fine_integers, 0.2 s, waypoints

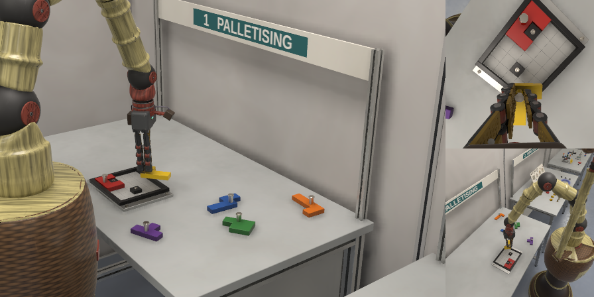R 335 404 108, 1 0 -100, 32 95 0, 15. Base. Camera 306 -1392 888, 14 92 -38, 99 -14 1
33482,40382,10795,5043,30952,56,1477,0,0,0

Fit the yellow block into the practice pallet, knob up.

30782,38666,10827,139,31482,-43,829,17,1,0
